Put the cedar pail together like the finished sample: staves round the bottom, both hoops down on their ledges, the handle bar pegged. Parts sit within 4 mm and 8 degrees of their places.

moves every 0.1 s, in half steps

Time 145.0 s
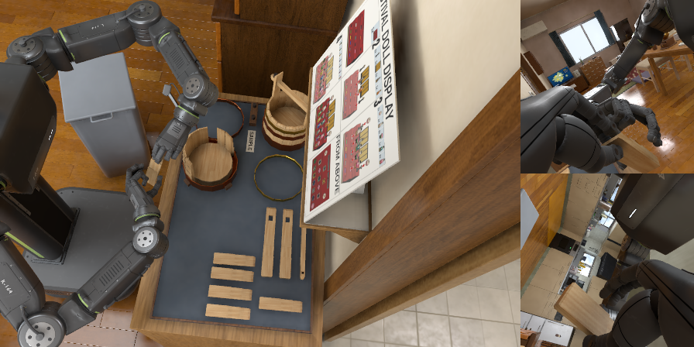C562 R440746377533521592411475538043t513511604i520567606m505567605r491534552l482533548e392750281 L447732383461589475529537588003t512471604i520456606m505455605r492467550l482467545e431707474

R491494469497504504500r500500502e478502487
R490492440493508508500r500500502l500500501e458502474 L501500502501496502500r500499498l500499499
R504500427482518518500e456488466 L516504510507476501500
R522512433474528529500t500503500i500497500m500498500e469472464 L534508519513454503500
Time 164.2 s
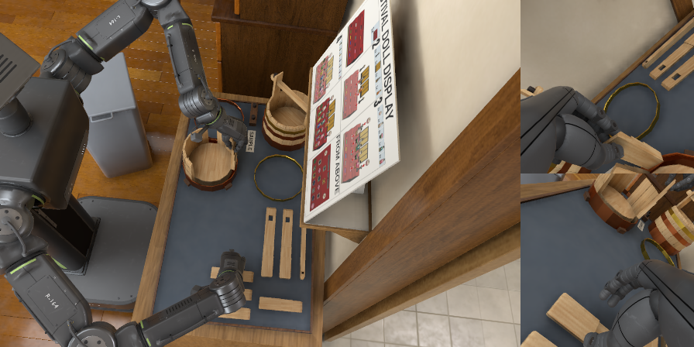C562 R493781322499600500507500600039t513514605i520565606m505565605r492534555l482533550e427732269 L495752404501600499400501508002t513470605i521456606m506454605r492464547l482465543e443683473

hold
R498500501 L497500504500498500500
R497504499 L496502506500494500500
R497508499500502500500 L497506508502490499500
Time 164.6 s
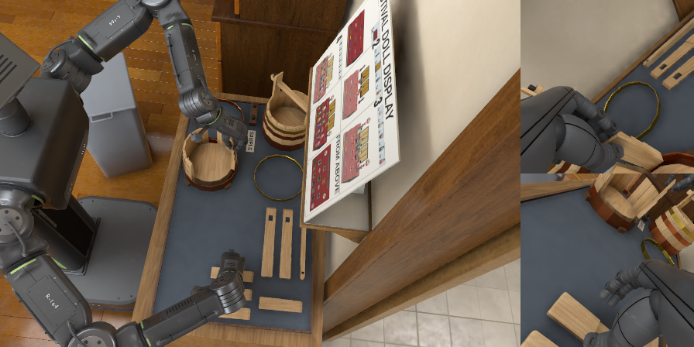C562 R493782322499600500507500600039t513514605i520565606m505565605r492534555l482533550e427733269 L495752404501600499400501506002t513470605i521456606m506454605r492464547l482465543e443683473

R497512499 L498508510502490499500
R497512499 L496508511501488497500
R498512501 L496508511501488497500
R498512501 L496508511501488497500
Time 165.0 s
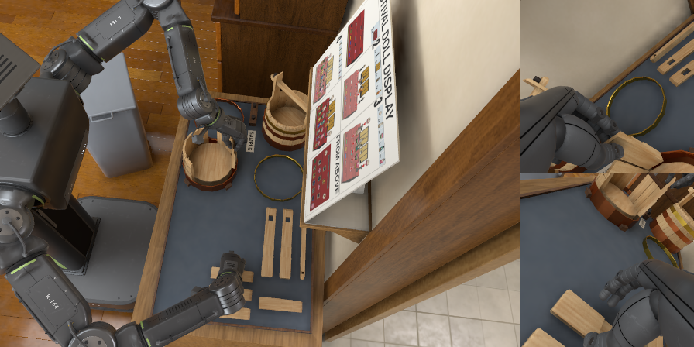C562 R493784322499600500508500600039t513514605i520565606m505565605r492534555l482533550e426733269 L495754406502600500400502499002t513470605i521456606m506454605r492464547l482465543e444684473

R500512500501502497500 L498508510
R499510498 L499510507500494500500
L498510505500496500500
L497510504
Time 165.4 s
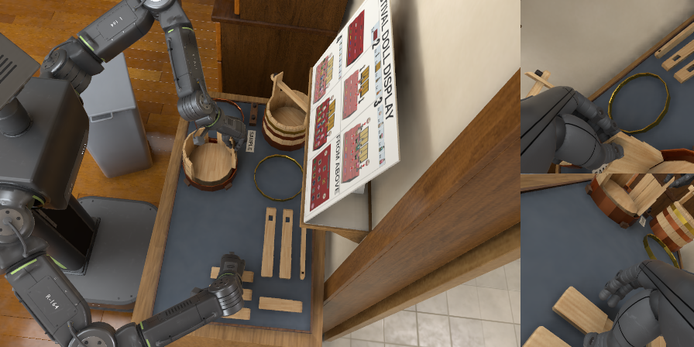C562 R493785322500600501509499600039t513514605i520565606m505565605r492534555l482533550e426734269 L495756407502600500400502496002t513470605i521456606m506454605r492464547l482465543e444685473

L498512501
L498512501
L498512501
L498510501
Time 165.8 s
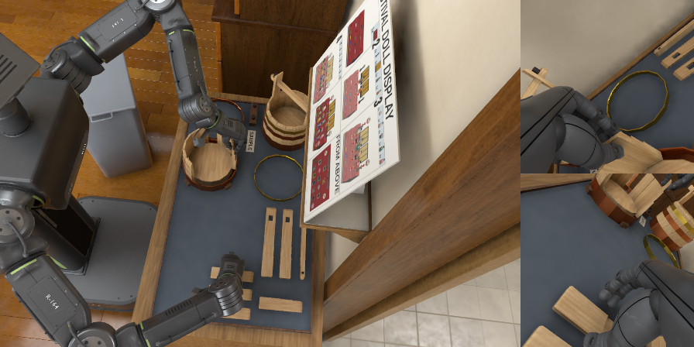C562 R493785322500600501509499600039t513514605i520565606m505565605r492534555l482533550e426734269 L495758407502600500400502496002t513470605i521456606m506454605r492464547l482465543e445686473

hold
hold
hold
hold
R498504501 L498508501
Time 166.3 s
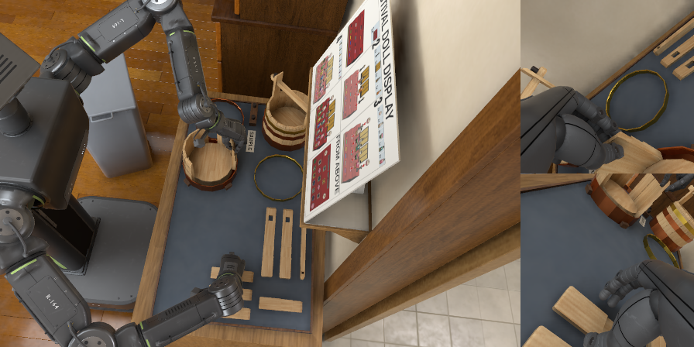C562 R493785322500600501509499600039t513514605i520565606m505565605r492534555l482533550e426734269 L495759407502600500400502496002t513470605i521456606m506454605r492464547l482465543e445687473

R498512501498498501500 L498520501
R498518501 L498528501t504486495
R498520501t500503500i500497500m500497500 L498528501499500498500t503489497i498507498m499504498
R496514502t500505500i500494500m500495500 L498522501t501496499i499502499m500501499e507508492
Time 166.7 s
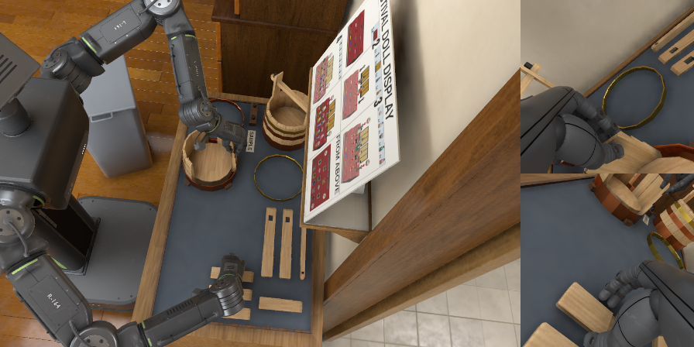C562 R493788322500600500508500600036t513515605i520563606m505564605r492534555l482533550e426735270 L495763407502600500400502496003t513470605i521456606m505454605r492464547l482465543e446689472

R497508499t500505500m500495500 Lt500501500i500500499m500499500
R497504499t500505500i500494500m500495500 L498506501t500501500i500498500m500499500
Rt500502500i500495500m500495500 Lt500502500i500498500m500498500
Rt500504499i500497499m500498499 Lt500502500i500498500m500497500
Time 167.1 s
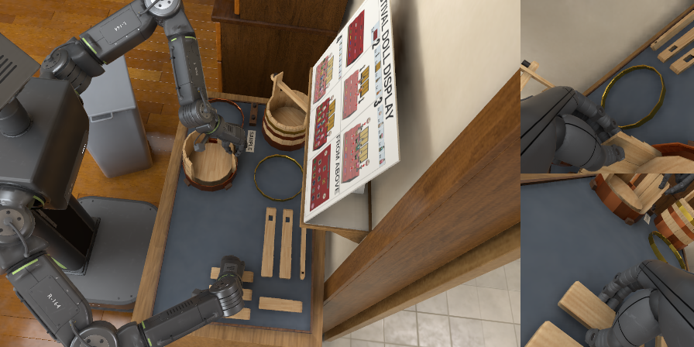C562 R493789322500600500508500600028t513518605i520558606m505559606r492534555l482533550e426736270 L495764407503600500400503496007t513472605i521454606m506452605r492464547l482465543e447689472

Rt501509498i499496499m500498499r500500498l501500499 L497494499t500505500i500493500m500495500r500501501l500500501
Rt501514497i499495498m500496498l501500498 L494472496500504500500t500506500i500490500m500493500r500501504l501502502
R498494501t501512497r500500497 L488446490500512500500t500504499i499492500r500501503l500501504
R493476504503498496500t501513497i499493498m500494498l501500498 L478430478498528501500t500501499r500501506l500501503
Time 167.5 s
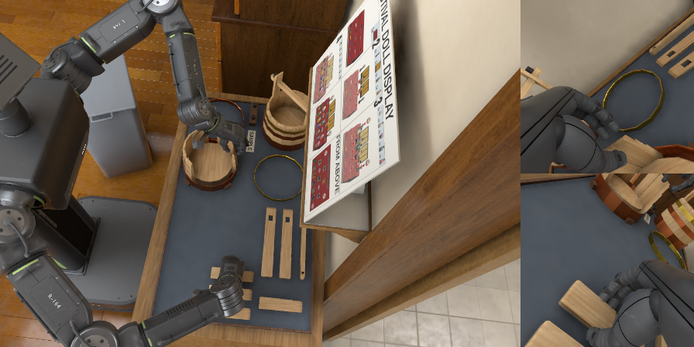C562 R493789322500600500508500600027t513520604i520559605m506559605r492534553l483533548e426736270 L494759406503600500400503500020t513478605i521445606m506445605r492466551l482467546e446687472

R487454506505494493500r500500498l500500498e493482486 L466426463497544504500r500501504
R473438518515486481500r500500498l500500498e475484472 L454428449496560504500r500500504l500500501
R458432528523478471500e459488462 L448430441494572505500r500500502l500500501
R443430538534470461500r500500498l500500498 L444432436493578508500l500500501
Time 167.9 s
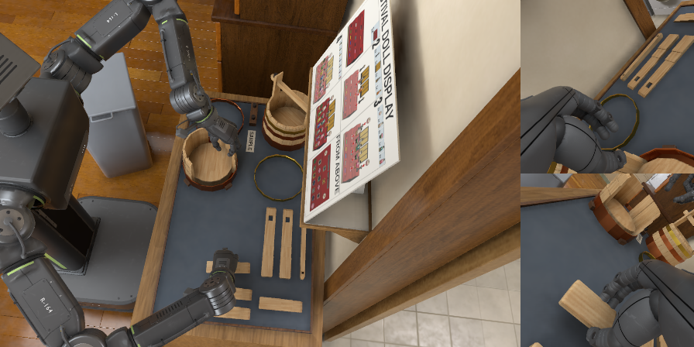C562 R489779325511599509499491600026t513520604i520559605m506559605r492534551l482533546e422734266 L487748398500600497406500533021t513477604i520444606m506444605r492466555l482467548e441682475

R433432545539464454500 L442432433493580508500l500500501
R428432549544460449500r500500498l500501498 L442432433492580506500l500500501e492480497
R427434550545460446500 L442432433492580506500l501500502
R428434549545460446500 L444432432492580506500
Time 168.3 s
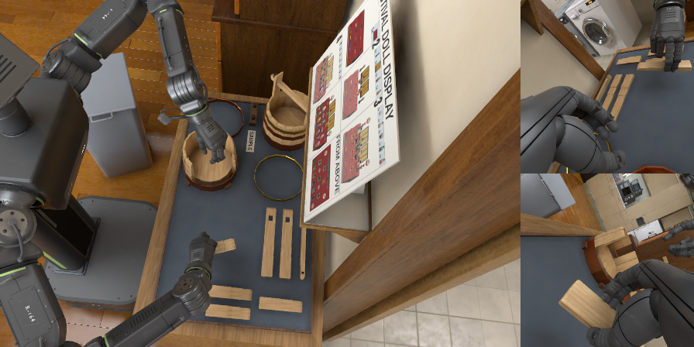C562 R478768334533587536472472592026t513520604i520558605m506559605r492534549l482534543e411734259 L478737387494600496430499571021t513477604i520444606m506444605r492466555l482467549e439679476

R428436549545458446500r499501499l500501499 L444432432492580506500
R429436551547458445500 L444432432493580508500
R432436552547458445500 L442432433491582509500
R432438552547458445500 L441434431491582509500
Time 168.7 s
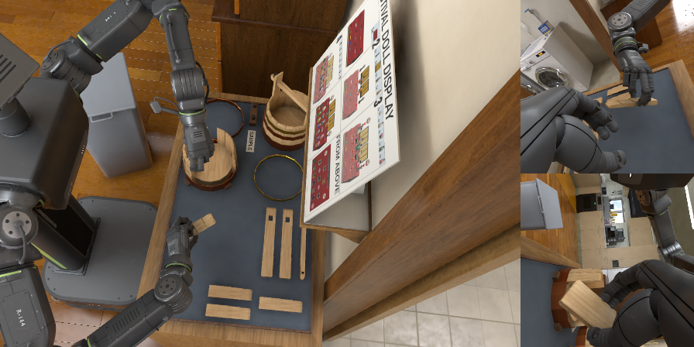C562 R467757343545562565443464574026t513520604i520558605m506559605r491535548l482535543e403738257 L468725376488599496468500595021t513477604i520444606m506444605r492466555l482467550e443680471

R432438552547458445500i500493499r500501499l500501500e483536511 L441434431491582509500e546520439
R433438554547458445500e490550521 L442438433493578508500e547514428
R433438554547458445500e496574538 L442446437493576508500e546512421
R435438553545460446500e503588555 L445472444493566508500
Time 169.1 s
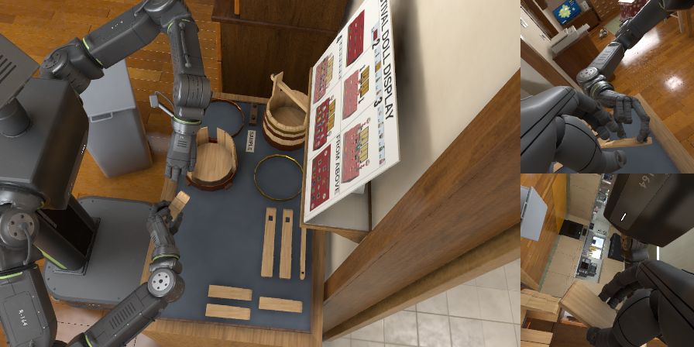C562 R456746352540528587417471548026t513520604i520558605m506559605r491536547l482535543e401745260 L459716365483599499512503599021t513477604i520444606m506444605r492466555l482467550e451682460

R438442551542462450500 L452496457494552505500
R456458538531474464500 L467508474496532504500
R475476521517484480500 L481508489496516502500
R489490510507494492500 L492502497498506501500
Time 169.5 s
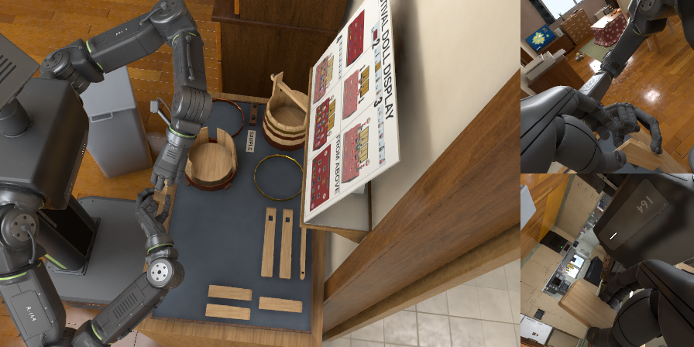C562 R449738358531507595407481531026t513520604i520558605m506559605r491536547l482535543e402756267 L454716360481598500530506595021t513477604i520444606m506444605r492466555l482467550e455685453

hold
R498498501
hold
L496506502502500499500
L494516501504500498500
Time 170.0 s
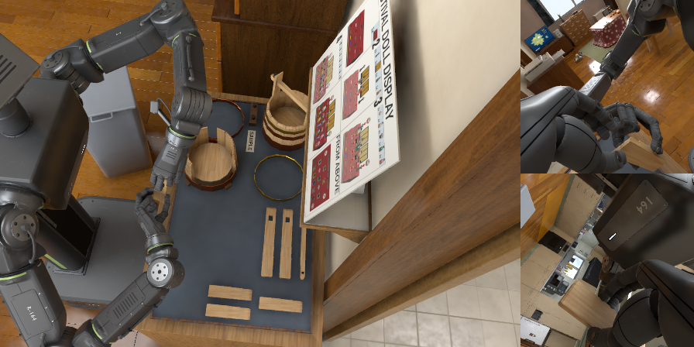C562 R449738358530506595407482531026t513520604i520558605m506559605r491536547l482535543e402756267 L454717360481598500531506595021t513477604i520444606m506444605r492466555l482467550e455685452

L492526502506502499500
L491530500506502499500
L492526502t500496500i500507500m500505500
L494518501
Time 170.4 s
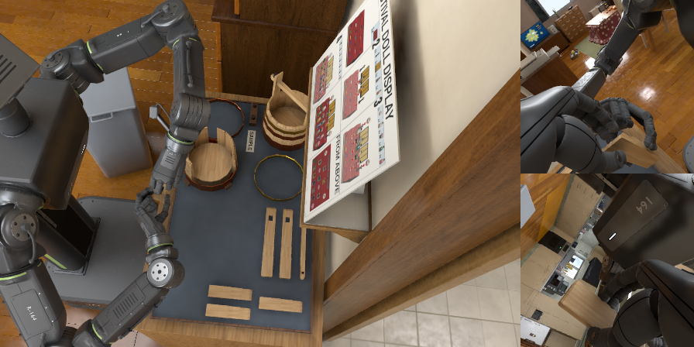C562 R449738358530506595407481531026t513520604i520558605m506559605r491536547l482535543e402756267 L453721360481598504532502595019t513476604i520445606m506445605r492466555l482467550e456687452

L496510502t500496500i500507499m500505500
Lt500496500i500507499m500505500
Lt500496500i500506500m500505500
Lt500496500i500505500m500505500
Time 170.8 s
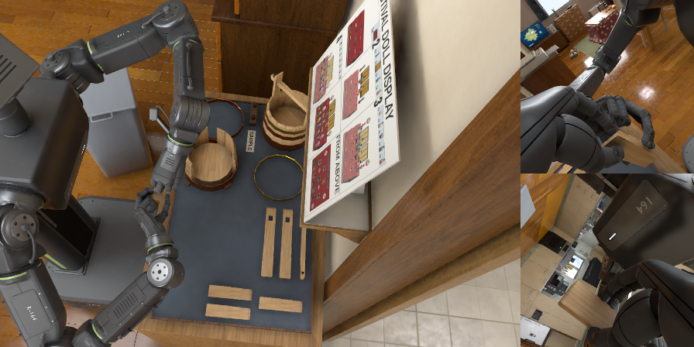C562 R449738358530506595407481531026t513520604i520558605m506559605r491536547l482535543e402756267 L453723360482598504532502595006t513472604i521454606m506452605r492466555l482467550e456687452

Lt500501500i499500500m500506500
Lt500497499i499503499m500501499
Rt501506499i499496499m499497499 Lt501492497i499505498m499502498r500500499l500500499
Rt500501500i500500501m500499500 Lt501487496i499507498m499503498r500500497l500500498
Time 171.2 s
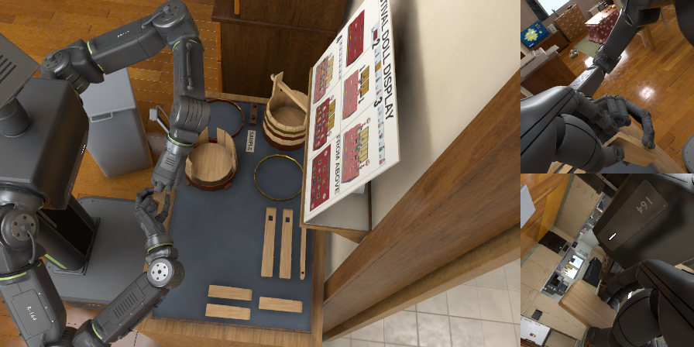C562 R449738358530506595407481531027t513519604i520558605m506559605r491536547l482535543e402756267 L453723360482598504532502595004t513472604i520455606m506455605r492466555l482467550e456687452

Rt500499500i500501500m500501500 Lt501487496m499504498
Rt500499500i500502500m500502500 Li498507497l500500498
Rt500498500i500502500m500502500 Lr500500498l501500498
Rt500497500i500503500m500503500 Lr500500498
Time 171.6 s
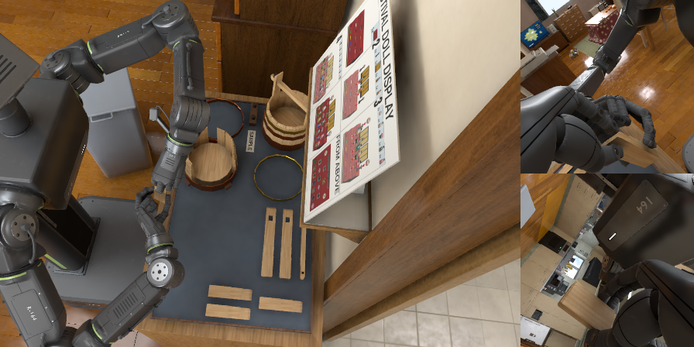C562 R449738358530506595407481531031t513517604i520561606m506561605r491536547l482535543e402756267 L453723360482598504532502595003t512471604i521456605m505454605r492466552l482467547e456687452

Rt500494500i500507500m500506500r500500502l500498502 Lr500500498l500500498
Ri500506499m500505500r500499503l500499502
Rt500497500i500503499r500498504l501498505 Lm500505497r500500498l500500498
Rr500499505l501499503
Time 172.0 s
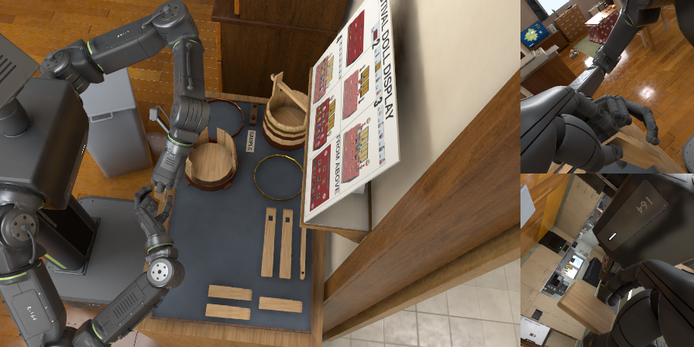C562 R449738358530506595407481531042t513512604i520567605m506567605r492534550l482534545e402756267 L453723360482598504532502595003t512470604i521456605m505454605r492466550l482467545e456687452

Rl500500502
Rr500501503l500500501 Lt502488496m500505498r500499498l500499499
R496500482497502504500r500500502l500500501
R492502448495504507500l500500501
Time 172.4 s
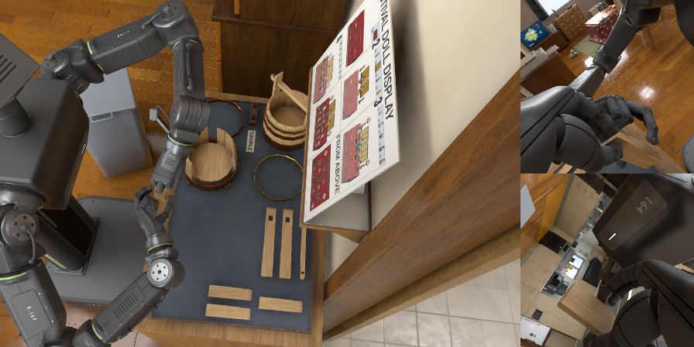C562 R449738358531506595407481531042t513512604i520566605m506567605r492534554l482533548e401756267 L453723360482598504532502595003t512470604i521456605m506454605r492466548l482466543e456687452

R498508425486512516500l500500501e454454452 L510506511501488497500
R515516419478520527500l500500501e458440447 L530520530504464494500r499499499l500499499
R535524427468528538500t500503500i499499500m500498500l501500502 L553534547505442493500
R552532438462534546500t500508499i499497500m500496499r500500499l501500500 L565540559504428491500e461478569
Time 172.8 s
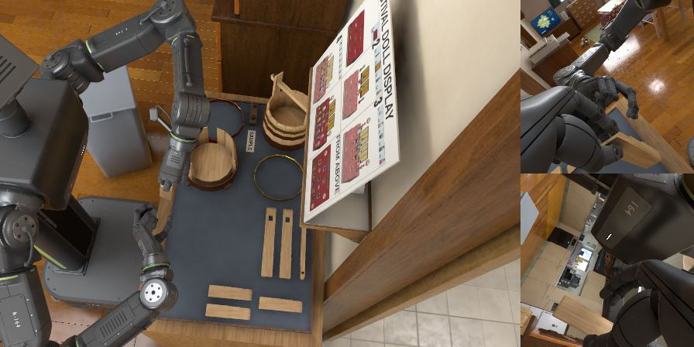C562 R451741345538521590413473542042t513512604i520566605m506566605r492534555l482533549e394747259 L457725363483599503516500599003t512470604i521456605m506454605r491465547l482465543e454686457

R562536445458538550500t500502500i500499500m500499500r500500501l501500501 L572542563504424491500e458472563
R564536445457540553500t500499500 L572542563505422488500e458470555
R566536445455542554500r500500501 L571540561505422488500e462470544
R566538445454542552500 L570542559505422488500e466468530
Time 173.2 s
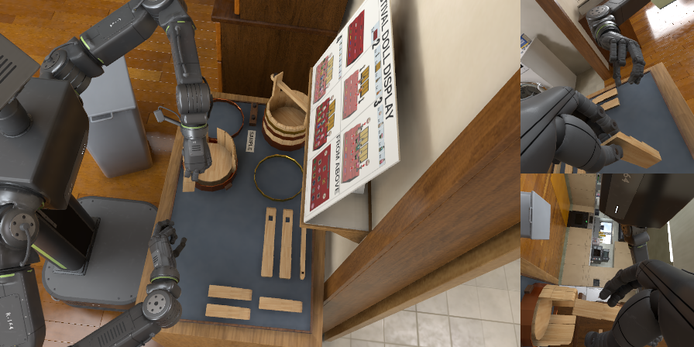C562 R462749335544553572435464567038t513514604i520565605m506565605r492534556l483533550e395739255 L469733373488599499472497596003t512470604i521456605m506454605r491465547l482465542e447682467

R567538446454542552500 L570542559505422488500
R568538448456540551500 L571542561505422488500
R570538447457540553500 L570542559505424488500t503488496i497507497r500499500
R571538449455540554500 L568542560505426488500
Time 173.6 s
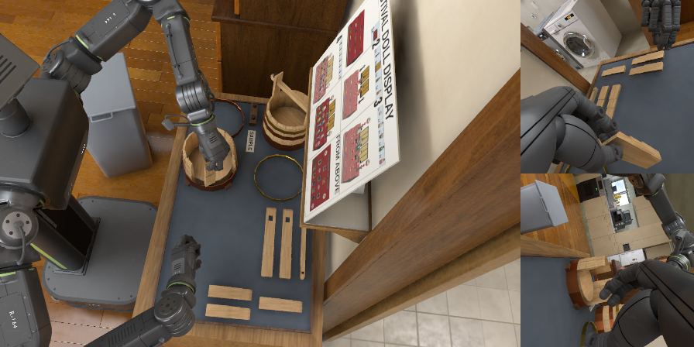C562 R474756325537581546463467587039t512514604i520565605m506565605r492534556l483533550e402735255 L481740383494600498433497575003t512470604i520456605m506454605r491465547l482465542e443677469

R571540449455542554500 L560542557505434488500
R572540448454542552500e577478529 L550542555504446491500
R570546452455540549500e578466530 L535542556504462494500e505530515
R563554455460534545500e577462533 L521542555e501540529
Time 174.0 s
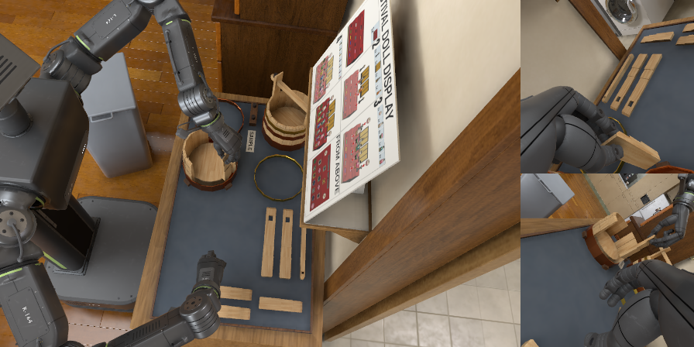C562 R485764315517597517492484598039t512514604i520565605m506565605r492534556l483533550e414732260 L491747392499600500413499549003t513470604i519456605m506455605r491464547l482465542e443679470

R549570464467528537500e565470532 L510536547
R533590477477520525500e546492529 L502522530
R518586487487512513500
R506558495
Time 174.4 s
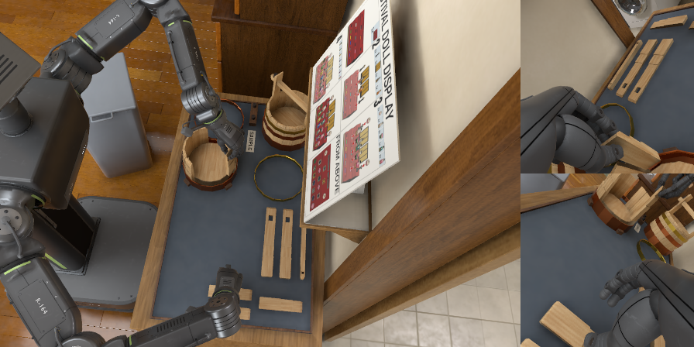C562 R492777310500600501507499600039t512514604i520565605m506565605r492534556l483533550e422729264 L492752398500600500411500546003t513470604i519456605m506455605r491464547l482465542e442683474

hold
hold
R498500501
hold
R498500501 L498500501500498500500
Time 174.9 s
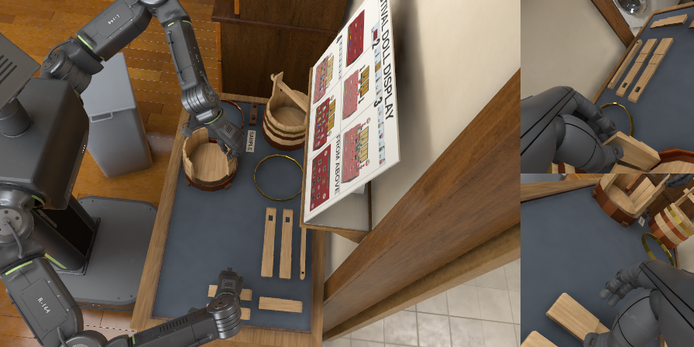C562 R492781310500600500508500600039t512514604i520565605m506565605r492534556l483533550e423730265 L492752398500600500411500546003t513470604i519456605m506455605r491464547l482465542e442683474

R498504501 L499502503499496498500
R498508501 L501506506499494498500
R498510501 L502508508498492496500
R498512501 L503510510496492497500
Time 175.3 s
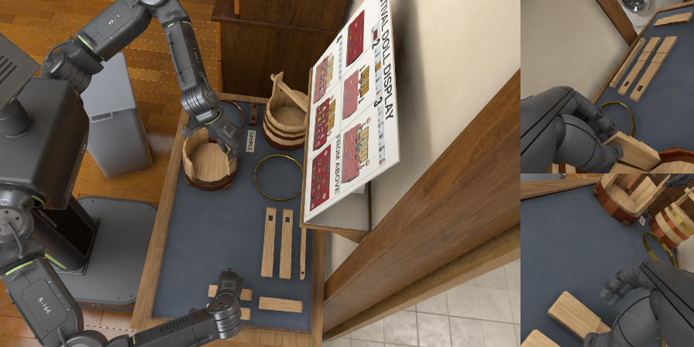C562 R492782309500600500508500600039t512514604i520565605m506565605r492534556l483533550e423731265 L492753399500600500410501543003t513470604i519456605m506455605r491464547l482465542e442684475

R498512501 L502510508496492497500
R498512501 L501510506
R497512499 L500512504
R497512499 L499512503
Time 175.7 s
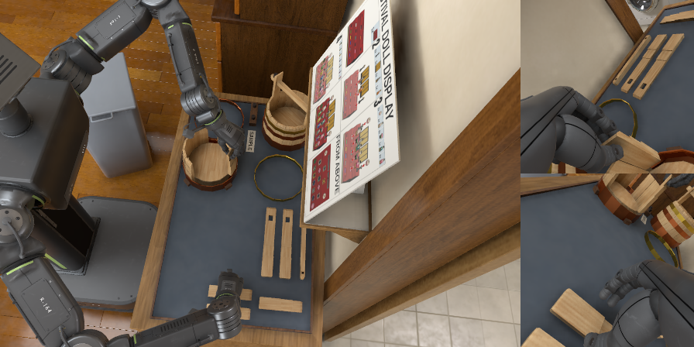C562 R492784309500600500508500600039t512514604i520565605m506565605r492534556l483533550e423732265 L493755400502600498408502540003t513470604i519456605m506455605r491464547l482465542e442686476

L499514503
L498514501
R498500501 L498514501
L498512501
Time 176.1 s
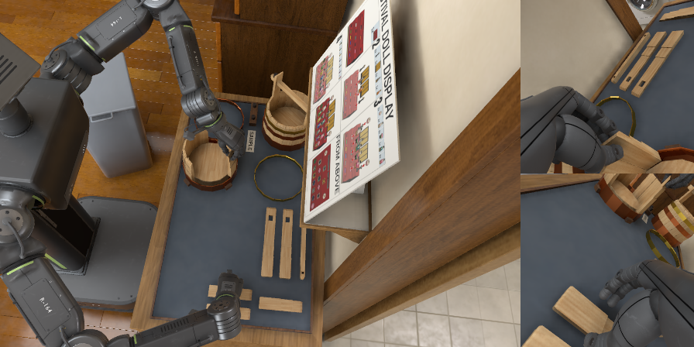C562 R492785309500600500508500600039t512514604i520565605m506565605r492534556l483533550e423732266 L493757400501600498408502540003t513470604i519456605m506455605r491464547l482465542e443687475

hold
L498504501
hold
hold
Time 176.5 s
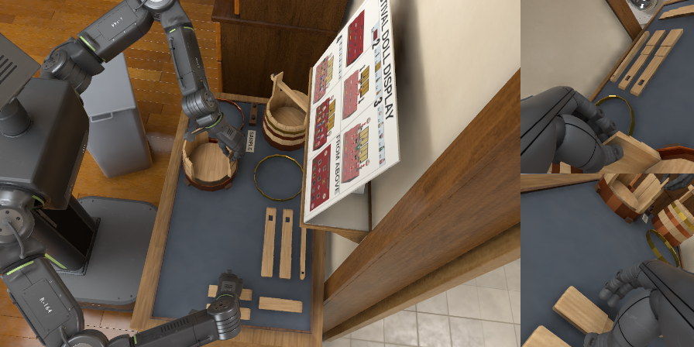C562 R492786309500600500508500600039t512514604i520565605m506565605r492534556l483533550e423732266 L493759400502600498408502540003t513470604i519456605m506455605r491464547l482465542e443688475

hold
R498506501 L496510502
R498512501498500501500 L496520502
R498518501 L496528502
R498518501t500503500i500497500m500497500 L498528501t502491497i499505498m499503498
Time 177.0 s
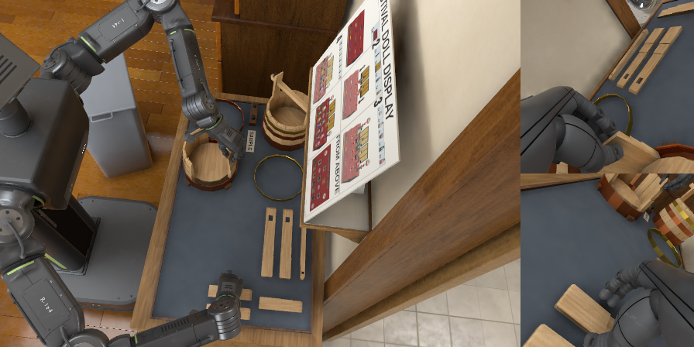C562 R492787309500600500508500600039t512514604i520565605m506565605r492534556l483533550e423733266 L493761400502600498408502540003t513470604i519456605m506455605r491464547l482465542e444689475

R498514501t500505500i500492500m500495500 L498522501t501497499i500502499m500501499
R497508499i500491500m500495500 L498512501t500501500i500499500m500499500
R497504499t500504500i500496500m500495500 Lt500501500
R497500499499500498500t500499500i500501500m500495500 Lt500502500i500498500m500498500
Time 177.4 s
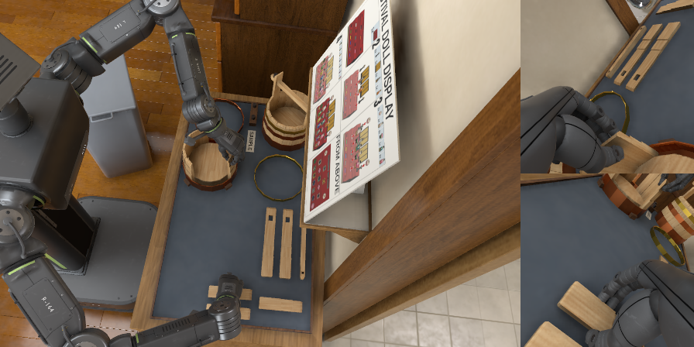C562 R492789309499600500508500600029t512517604i520559605m506560605r492534556l483533550e423734266 L493764400502600498408502540006t512472604i520454606m505453605r491464547l482465542e445691475

Rt500502500i499499500m500499500 L498500501t500502500i500498500m500497500
Rt501507499i499496500m499498499r500500498l500500499 L498496501t500505500i500493500m500493500r500501501l500501501
Rt501513497i499494499m499497498l500500498 L497474499500504500500t500505500i500491500m500492500
R499496503m500496498r500500497 L495450494497510499500t500503500r500501505l500501503
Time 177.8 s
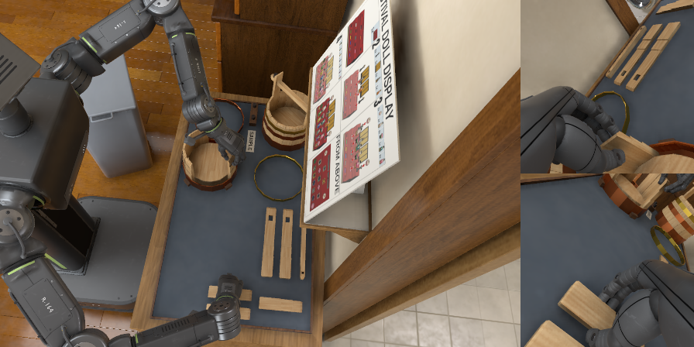C562 R492789309500600499508501600027t513519604i520558606m505559605r492534554l482533549e423734266 L493763400501600498409502540016t512476604i520448605m505447605r492465548l482466543e444691475

R496478506501496497500t501512497i499492498m500494498l500500498 L488438486493526499500r500501504
R493458513505492493500t501511498r500500498l500500498 L483438475490542498500l501501505
R483444529512484483500r500500498 L476446465486558498500r500501503
R473444545517474471500r500500498l501500498 L475450459483568497500l500500502
